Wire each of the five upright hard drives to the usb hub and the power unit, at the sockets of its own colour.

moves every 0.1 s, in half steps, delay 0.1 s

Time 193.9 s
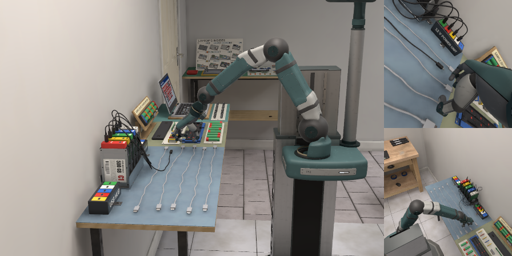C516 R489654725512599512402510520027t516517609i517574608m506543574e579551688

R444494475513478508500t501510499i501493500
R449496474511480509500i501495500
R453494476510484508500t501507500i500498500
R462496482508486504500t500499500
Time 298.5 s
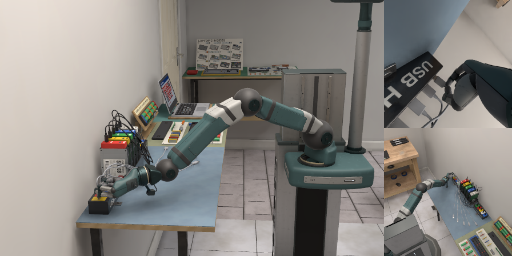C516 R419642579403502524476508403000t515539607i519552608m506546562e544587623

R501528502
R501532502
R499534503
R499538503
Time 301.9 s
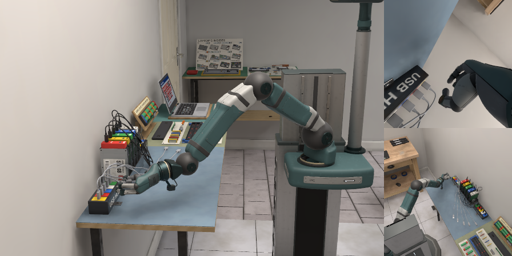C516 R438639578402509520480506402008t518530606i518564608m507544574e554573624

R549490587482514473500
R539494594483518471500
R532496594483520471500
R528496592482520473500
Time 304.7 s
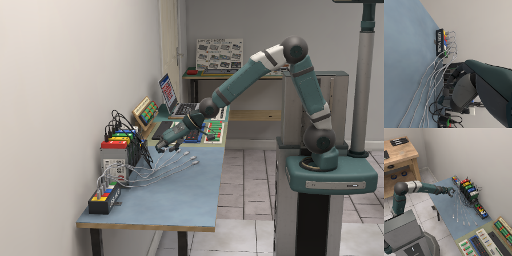C516 R471638642462583542417490445009t518530606i518564608m507544574e586546641

B557500500
B562500500
B566500500
B568500500
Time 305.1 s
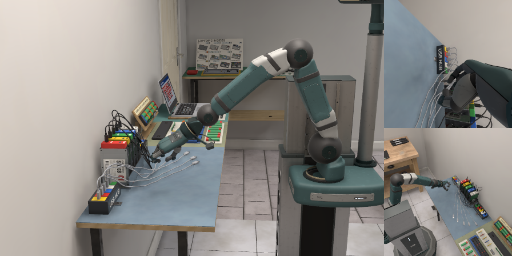C516 R469638617462583542417490445009t518530606i518564608m507544574e584546617

B569500500
B567500500
B566500500
B562500500
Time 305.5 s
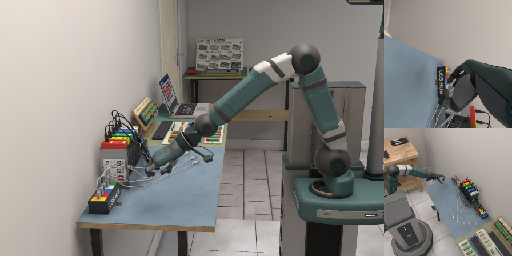C516 R466638587462583542417490445009t518530606i518564608m507544574e582546587

B558500500
B552500500
B545500501
B537500501
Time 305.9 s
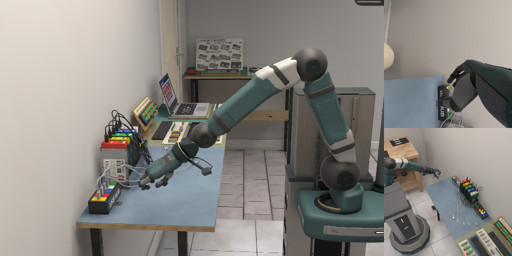C516 R465638562462583542417490445009t518530606i518564608m507544574e580546561

B529500500
B519500500
B510500500
B504500497
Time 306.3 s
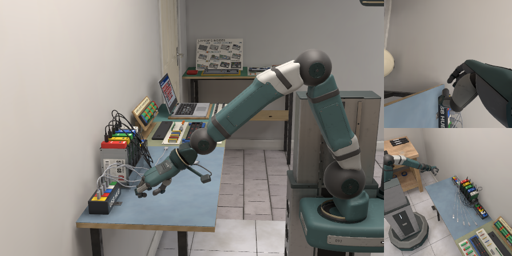C516 R464638551462583542417490445009t518530606i518564608m507544574e579546548

B504500489
B507500477
R500500500 B511500466
B515499456
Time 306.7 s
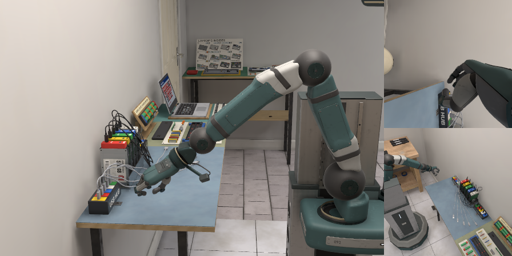C516 R463638555464583544415490449009t518530606i518564608m507544574e578546547

B519499447
R500500500500500500500 B522499439
B524499433
B526498427
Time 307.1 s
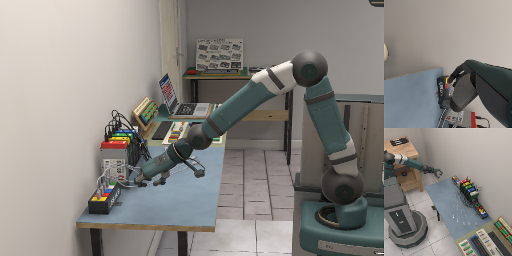C516 R463638571472583549407490464009t518530606i518564608m507544574e575546544

B527498423
B527498423
R499500503 B527498423
B528498423
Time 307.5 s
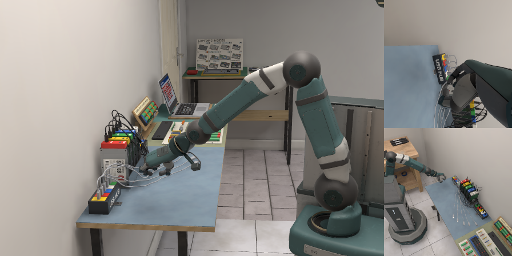C516 R467638593484583554401490486009t518530606i518564608m507544574e570546540

B527498426
B525498430
B522498436
R500500500 B519499445
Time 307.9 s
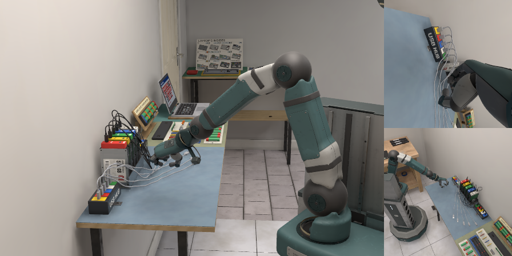C516 R475638612497583556401490508009t518530606i518564608m507544574e563546538

B517499453
B514499462
R500500500 B510499472
B506499483
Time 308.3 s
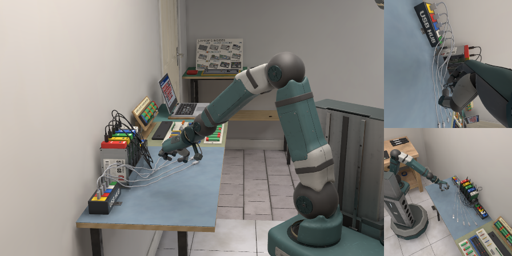C516 R481638622504583556403490522009t518530606i518564608m507544574e559546537

R499500498
R499500498
hold
hold
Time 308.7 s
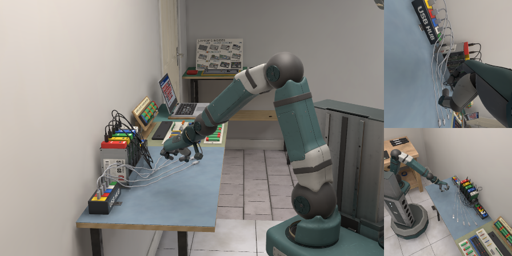C516 R482638624505583556403490523009t518530606i518564608m507544574e558546537

R499500503
R502502513498504501500
R504504531496508501500
R509506559493512500500
R512508583491518501500
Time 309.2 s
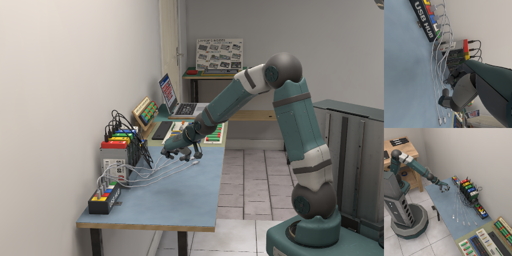C516 R483638627506584555404490526009t518530606i518564608m507544574e557546539

R516510600488522503500
R518510606485524503500
R518510609485524503500
R518510609486524504500
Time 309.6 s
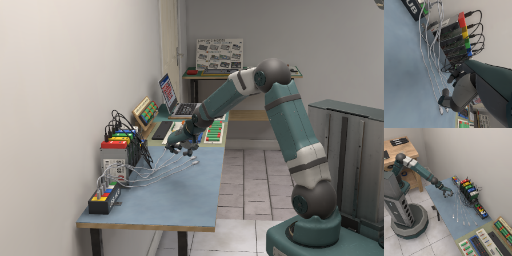C516 R486640647513588545410492542009t518530606i518564608m507544574e552552551

R518510609486526504500
R519510610486524504500
R519514610486524504500
R519518608487522506500
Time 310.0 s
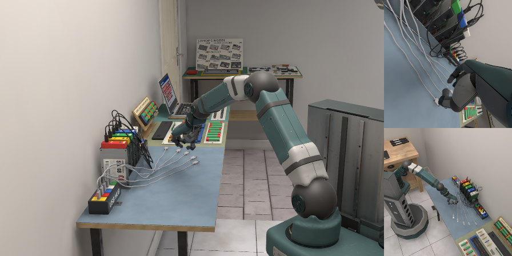C516 R490643670518593531419496559009t518530606i518564608m507544574e547564567

R518524601489520505500
R515526591491518504500
R513522566495512503500
R508516540499506503500
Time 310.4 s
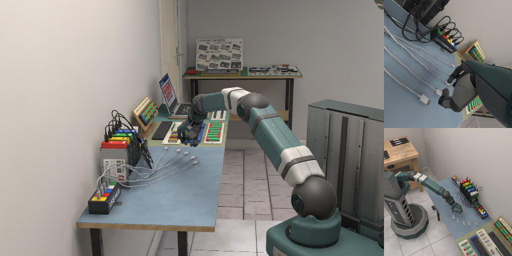C516 R493648691519596518430500571009t518530606i518564608m507544574e544585584

R505508525501504502500
R504504517
R501502509
R499500503500500500500
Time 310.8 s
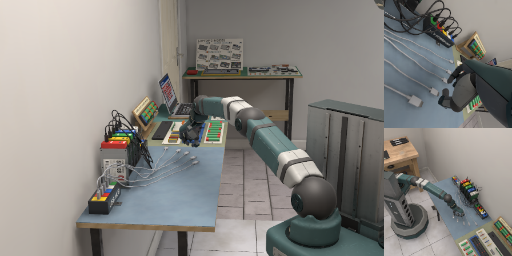C516 R495651698519597517432500574009t518530606i518564608m507544574e544595589

R500500500
hold
hold
hold
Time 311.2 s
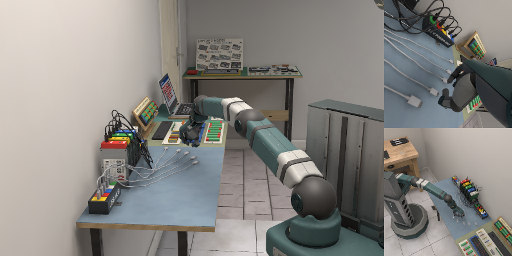C516 R495651698519597516432501574009t518530606i518564608m507544574e544596590

hold
R498498501
hold
hold
hold
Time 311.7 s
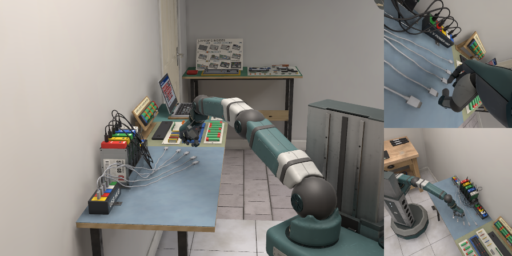C516 R494651698519597517432500574009t518530606i518564608m507544574e543597590

R498512497
R496526493
R493538490
R494544487499500503500
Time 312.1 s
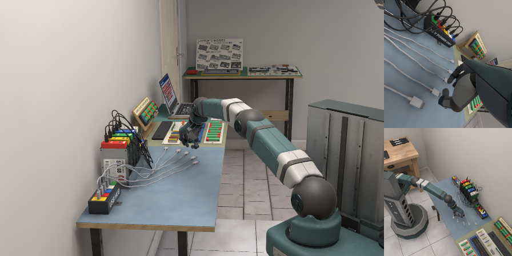C516 R494654698518597516432500573009t518530606i518564608m507544574e543596590

R496542491
R497534495
R499528498500500500500
R500522500
